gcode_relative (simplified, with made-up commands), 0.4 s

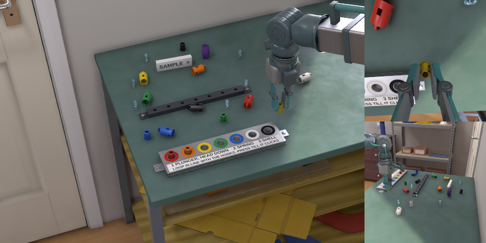R 411 -404 52, 0 0 -100, -99 -17 0, 14. Base. Camera 742 738 1059, -5 -74 -67, -99 11 -5

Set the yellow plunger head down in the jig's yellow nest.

G91 G1 X100.1 Y44.0 Z14.9 A-0.2 B0.2 C29.0 S9.4
